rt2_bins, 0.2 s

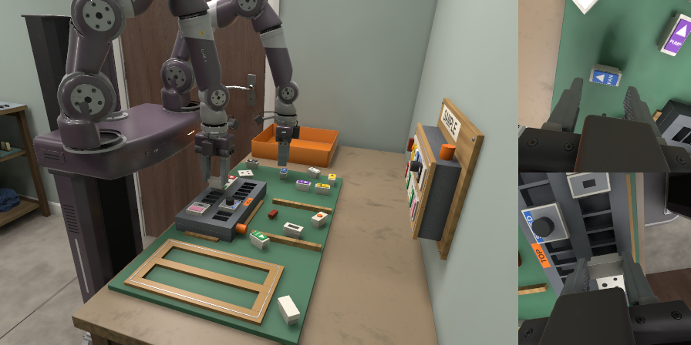R 260 3 102, 0 -1 -100, -100 0 0, 44. L 383 265 82, 0 0 -100, 13 -99 0, 55. Base. Camera 630 -747 481, -28 87 -40, 95 32 3

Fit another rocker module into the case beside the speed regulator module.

0 129 127 124 128 128 128 163 128 128 126 128 128 126 106 128 128 128
